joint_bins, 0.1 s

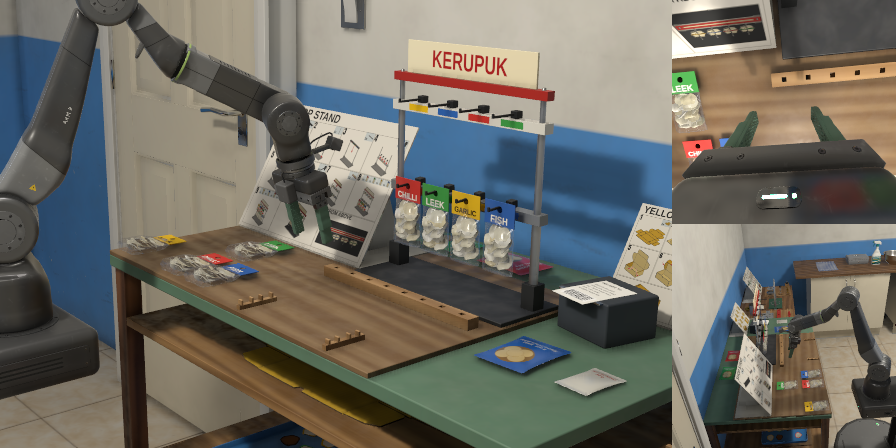R joints 23 33 83 7 50 -27, 543 -253 110, 26 -1 -97, -1 -100 0, 76. Torso joints 392. Base. Camera -591 -1712 617, 61 75 -26, 78 -63 1

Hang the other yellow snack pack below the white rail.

118 126 133 121 135 142 177 128 128 128 128
